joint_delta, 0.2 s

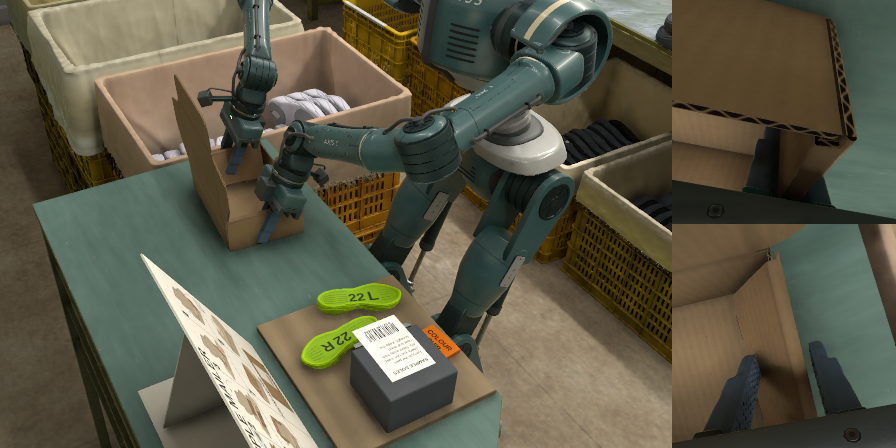R joints 80 46 -105 108 55 -72 77, 475 -217 49, 31 -13 -94, -11 -99 10, 42. L joints 79 12 -110 89 50 -65 -92, 503 -2 21, 44 -3 -90, 9 100 1, 9. Torso joints 413. Base. Camera 972 1055 966, -40 -67 -62, -87 50 2

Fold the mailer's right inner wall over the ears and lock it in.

R468492470521347496579460 L492497486501461500524491 B500500500
